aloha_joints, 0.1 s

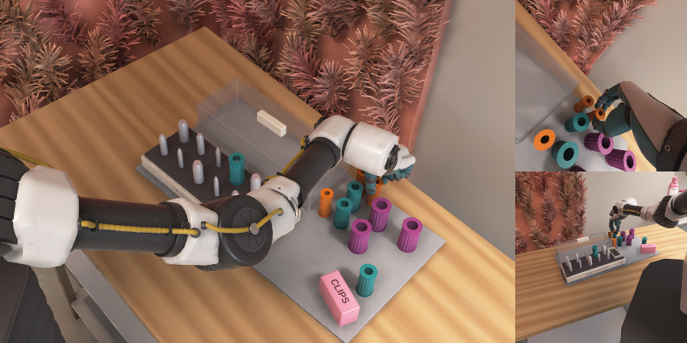R joints 23 46 48 40 -46 2, 448 -681 891, 0 0 -100, 86 -51 0, 19, tips 15 29 124, 24 63 125, 6 63 125, -10 40 65, -21 39 59. Torso joints 453. Base. Camera -393 -491 1875, 66 3 -75, 5 -100 1
[0.410, 0.810, 0.845, 0.706, -0.804, 0.043, 0.20, 0.015, 0.029, 0.124, 0.024, 0.063, 0.125, 0.006, 0.063, 0.125, -0.010, 0.040, 0.065, -0.021, 0.039, 0.059, 0.453, 0.000, 0.000, 0.000]

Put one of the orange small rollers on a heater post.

[0.344, 0.874, 0.995, 0.724, -0.884, 0.136, 0.03, 0.016, 0.042, 0.120, 0.023, 0.057, 0.123, 0.006, 0.058, 0.123, -0.010, 0.040, 0.063, -0.021, 0.039, 0.057, 0.453, 0.000, 0.000, 0.001]
